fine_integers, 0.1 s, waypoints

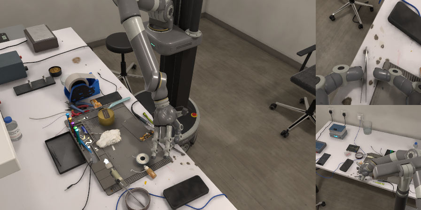R 411 630 33, 1 59 -81, 90 35 26, 16, tips 0 -21 158, 30 118 163, 0 18 160, -30 118 163. Camera 913 1159 905, -45 -59 -67, -82 57 5
41131,63018,3285,-14403,-23017,-7551,1630,0,-2114,15773,3034,11815,16265,0,1845,15985,-3034,11807,16271

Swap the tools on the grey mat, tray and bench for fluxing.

41213,63488,1740,-14459,-22936,-7536,1611,0,-2196,15691,3034,12169,15920,0,1877,16000,-3034,12356,15840
